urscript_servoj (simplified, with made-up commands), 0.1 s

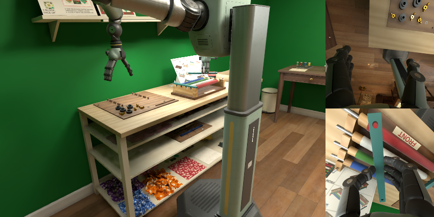R joints 75 69 -85 75 -79 -2 -28, 500 -548 165, 1 2 -100, -55 84 1, 16, tips 0 -18 144, 23 16 146, 0 16 147, -23 16 147. L joints 131 66 -133 122 -78 10 -130, 426 364 295, 0 1 -100, 0 -100 -1, 126, tips 0 76 145, 23 -74 147, 0 -74 147, -23 -74 147. Torso joints 852. Base. Camera -556 985 503, 68 -65 -34, -70 -71 -5
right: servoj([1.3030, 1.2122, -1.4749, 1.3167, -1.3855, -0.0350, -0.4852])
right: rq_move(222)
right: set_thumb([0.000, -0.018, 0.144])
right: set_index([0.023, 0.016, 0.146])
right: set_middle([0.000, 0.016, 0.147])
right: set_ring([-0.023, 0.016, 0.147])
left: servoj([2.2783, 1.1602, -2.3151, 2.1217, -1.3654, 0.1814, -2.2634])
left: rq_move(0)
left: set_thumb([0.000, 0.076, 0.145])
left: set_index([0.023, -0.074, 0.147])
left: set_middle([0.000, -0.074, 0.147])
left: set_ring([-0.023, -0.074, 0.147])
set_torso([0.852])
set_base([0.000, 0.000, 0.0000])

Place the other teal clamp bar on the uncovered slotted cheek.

right: servoj([1.3070, 1.2099, -1.4730, 1.3322, -1.3928, -0.0435, -0.4683])
right: rq_move(253)
right: set_thumb([0.000, 0.004, 0.135])
right: set_index([0.023, 0.004, 0.141])
right: set_middle([0.000, 0.003, 0.142])
right: set_ring([-0.023, 0.004, 0.142])
left: servoj([2.2788, 1.1729, -2.3205, 2.1123, -1.3652, 0.1787, -2.2831])
set_base([-0.001, -0.018, -0.0352])
